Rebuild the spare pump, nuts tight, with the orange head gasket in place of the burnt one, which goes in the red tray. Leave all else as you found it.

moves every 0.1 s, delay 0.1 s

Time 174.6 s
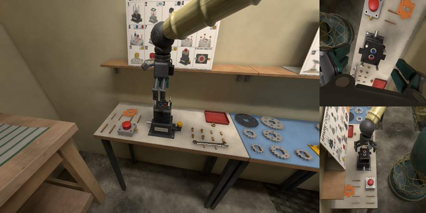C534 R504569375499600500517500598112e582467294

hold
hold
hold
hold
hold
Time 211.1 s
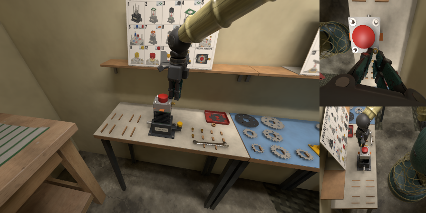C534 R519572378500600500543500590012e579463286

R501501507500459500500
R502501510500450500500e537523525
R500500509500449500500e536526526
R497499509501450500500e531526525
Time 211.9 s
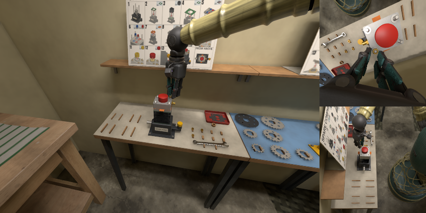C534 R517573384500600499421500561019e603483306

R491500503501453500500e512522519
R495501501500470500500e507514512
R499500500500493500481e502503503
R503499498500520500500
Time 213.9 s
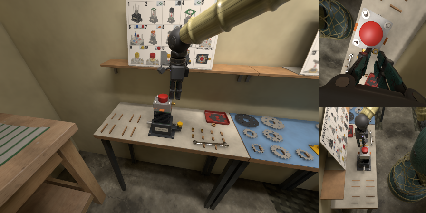C534 R519573381500600500485500599019e594472296

R496500509500450500500e525525525
R494501508500449500500e521525524
R493500506501449500500e519525522
R492499504501450500500e516525521
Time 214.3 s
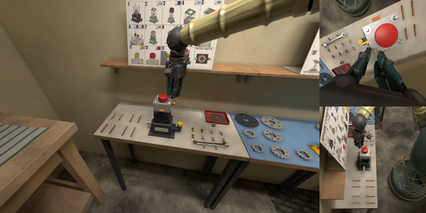C534 R517573384500600500420500561019e604483307

R491500503500453500500e512522519
R494501502500470500500e507514512
R498501500500494500481
R503499497500520500500
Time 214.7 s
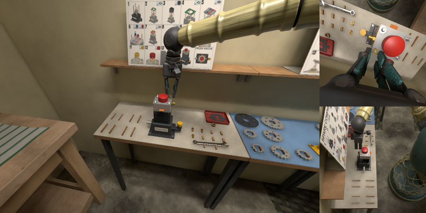C534 R515573385500600500401500511019e607489311

R507499497500540500500e491481484
R508499496500549500500e488478480
R508499494499551500500e484476478
R506499493499551500500e480475477
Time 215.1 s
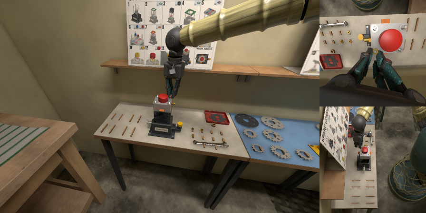C534 R517573384499600500424499565013e601480304

R505499491499551500500e476474476
R503499491499551499500e471474476
R501499490499551499500e468475476
R499499490499550500500e464476476
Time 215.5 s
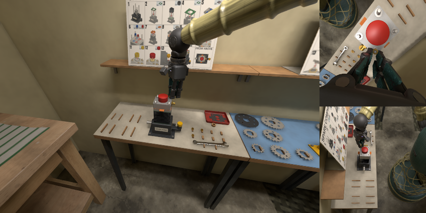C534 R519573381500600500490500600012e590469293

R498500490499547500500e463478477
R498499494499529500500e476487486
R499499498499507499510e494498497
R501499503499479499506
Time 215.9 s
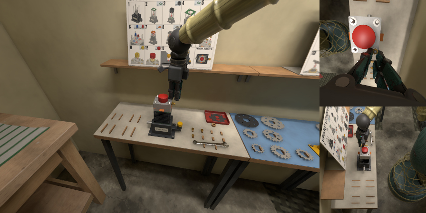C534 R519573378500600500544500590012e580464287

R502499507500458500500e533518520
R501500509500450501500e538523525
R500501509500450500500e534526526
R497500509500450500500e529526525
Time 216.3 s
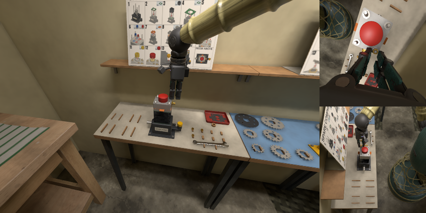C534 R519573381500600500485500599019e594473297

R495500509500449500500e525526525
R494500507501449500500e522526524
R493500506501450500500e518525522
R492500505500450500500e515524521
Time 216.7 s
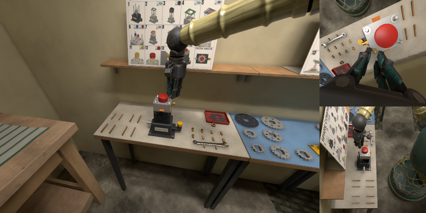C534 R517573384500600500421500561019e604484307

R492501503500453500500e512522519
R495501502500471500500e507514511
R498500500500493500482
R503499498500520500500
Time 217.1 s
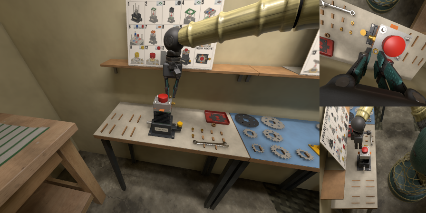C534 R515573385500600499401500511018e607490312

R507500497500541500500e491481484
R508499495500549500500e488477480
R507499494499550500500e484475478
R506499492499551500500e480475477
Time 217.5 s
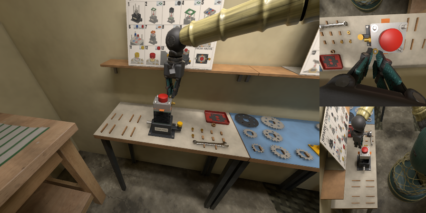C534 R517573384499600500424499564012e602481304

R504499491499551499500e477474476
R502499490499551499500e472474476
R501499490499551500500e469475476
R499500490499551500500e464476476
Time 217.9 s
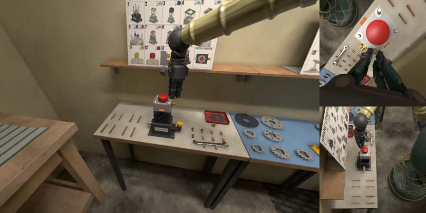C534 R519573381500600500490500600012e591470293

R497500491499547500500e463479478
R497499494499529499500e476487486
Re491496496
hold
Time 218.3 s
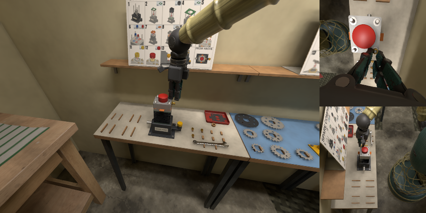C534 R519573378500600500544500590012e580464287

hold
R500500499500500500500
R500500500500496501510
R501500503500478500507
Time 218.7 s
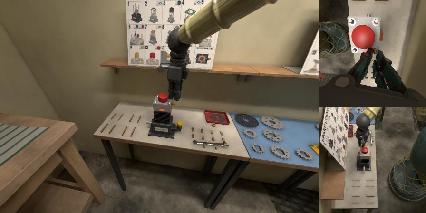C534 R519573378500600500544500590012e581464287

R502499507500459500500e532518520
R501500510500450500500e538525526
R500501510500449500500e534526526
R497500509500449500500e529526525
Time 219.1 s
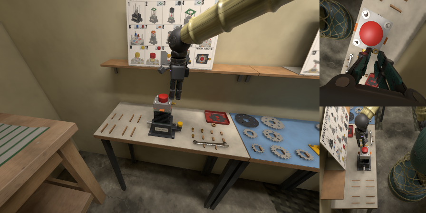C534 R519573381500600500485500599019e594473297

R495499508500449500500e525526524
R495500508501449500500e522526523
R494500507501450500500e518525522
R491500504500450500500e515524521
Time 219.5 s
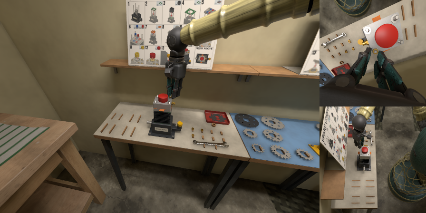C534 R517573384500600500420500561019e604484307

R491500502500453500500e512522519
R495500502500471500500
R499500500500493500481
R503500498500520500500
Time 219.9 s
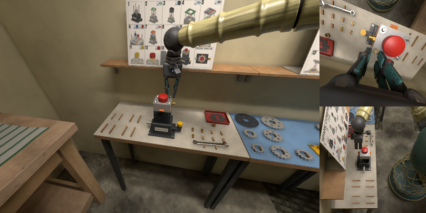C534 R515573385500600499401500511019e607490312

R507500497500541500500e491482484
R508500495500549500500e489479481
R508500494499551500500e484476479
R506500492499551500500e480474477
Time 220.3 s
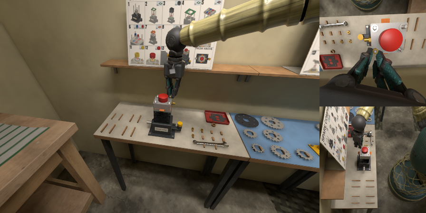C534 R517573384499600500423499564012e602481304

R505500491499551499500e476474476
R503500490499551499500e472474476
R501500490499551499500e469474476
R499500490499551499500e464475476
